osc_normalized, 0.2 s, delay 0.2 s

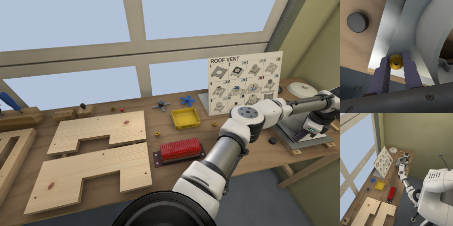R 565 -606 57, 0 0 -100, 64 -77 0, 21. Base. Camera 249 -7 604, 68 -6 -73, -9 -100 0

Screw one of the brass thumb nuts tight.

[0.000, 0.000, 0.000, 0.000, 0.000, 0.000, 0.77, 0.000, 0.000, 0.000]
